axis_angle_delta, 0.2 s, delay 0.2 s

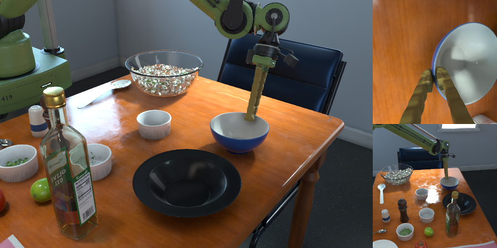R 852 253 65, 6 -40 -92, 14 -90 40, 3. Camera 1268 -532 523, -55 68 -49, 77 63 0

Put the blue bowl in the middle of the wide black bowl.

position: 0.0 -0.2 2.3; rotation: -0.38 -0.49 -0.79 0.1; gripper: 0.0
